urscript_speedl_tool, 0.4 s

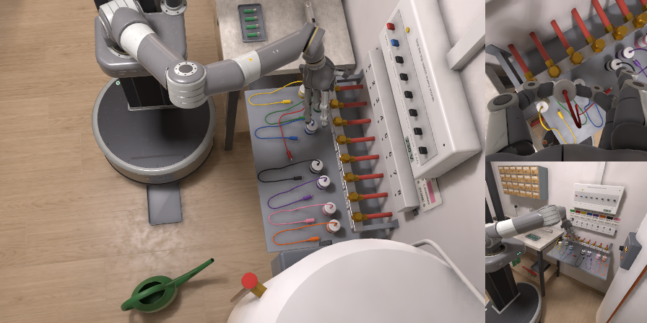R 374 1421 702, 39 89 -23, -44 -4 -90, 32, tips 0 -32 158, 30 98 176, 0 24 159, -30 98 176. Base. Camera 1597, 6 95 31, 100 -6 0

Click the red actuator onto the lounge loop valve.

speedl(in_tool([0.061, -0.072, 0.054, 0.00, 0.00, 0.00]), a=5)
rq_move(226)
set_thumb([0.000, 0.000, 0.000])
set_index([0.000, 0.000, 0.000])
set_middle([0.000, 0.000, 0.000])
set_ring([0.000, 0.000, 0.000])
set_base([0.000, 0.000, 0.000])
